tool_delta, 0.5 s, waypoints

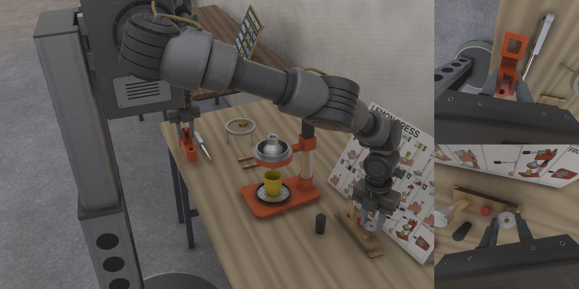R 364 887 928, 0 100 0, 75 0 -66, 34. L -169 872 1417, 0 100 0, 95 0 32, 34. Base. Camera 973, -4 54 84, 100 6 0

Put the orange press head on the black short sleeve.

R499500501500500500466 L407588373499500550466 B500500500
